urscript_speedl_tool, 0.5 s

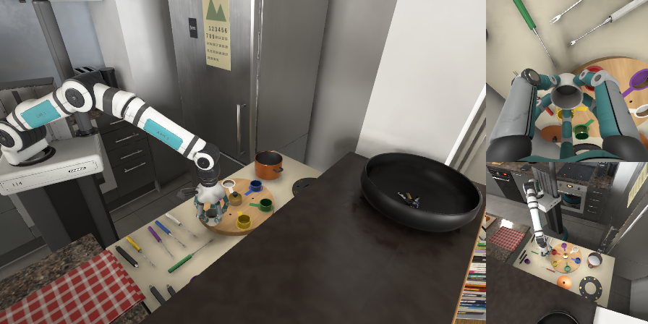R -113 698 706, 0 100 0, 58 0 82, 47, tips 0 -31 146, 28 -9 146, 18 25 146, -19 26 146, -30 -9 146. Base. Camera 809, 0 55 83, 100 0 0

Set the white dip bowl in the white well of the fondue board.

speedl(in_tool([0.117, 0.239, -0.017, 0.00, 0.01, -0.37]), a=5)
rq_move(203)
set_thumb([0.000, 0.000, 0.000])
set_index([0.000, 0.000, 0.000])
set_middle([0.000, 0.000, 0.000])
set_ring([0.000, 0.000, 0.000])
set_little([0.000, 0.000, 0.000])
set_base([0.000, 0.000, 0.000])
